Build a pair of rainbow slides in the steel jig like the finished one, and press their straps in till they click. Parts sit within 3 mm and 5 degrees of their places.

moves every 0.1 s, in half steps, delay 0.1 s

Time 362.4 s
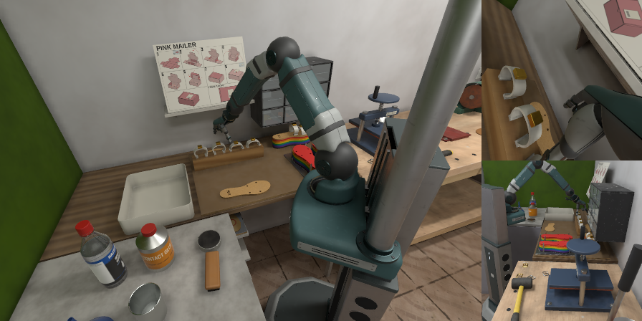C532 R466631517503598518430489571071t515488623i515605624m506544574e528527433

hold
hold
hold
hold
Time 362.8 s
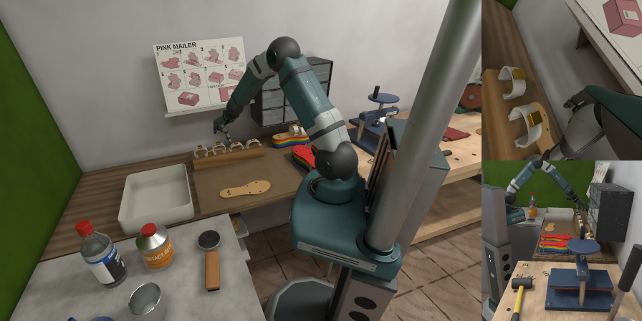C532 R467630517503598519430488571071t515488623i515605624m506544574e528526433

hold
hold
hold
hold
hold
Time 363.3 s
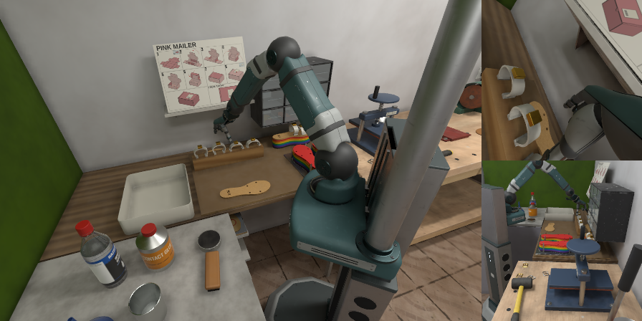C532 R467630517503598519431488571071t515488623i515605624m506544574e528526433

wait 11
R493504521500500498500
R485510546501498496500
R478524563499498494500
R473538568
